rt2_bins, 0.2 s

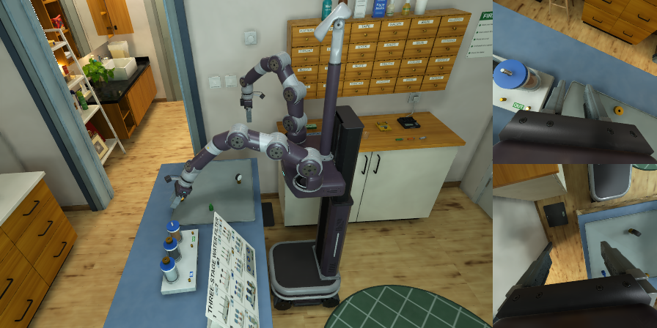R 302 -422 296, 0 0 -100, 0 100 0, 94. L 695 149 153, 57 16 -81, 26 -97 -1, 36. Base. Camera 308 1186 1111, 2 -81 -59, -100 3 -6

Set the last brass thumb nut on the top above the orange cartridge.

0 128 128 128 128 128 128 0 131 91 115 129 125 112 157 128 128 128
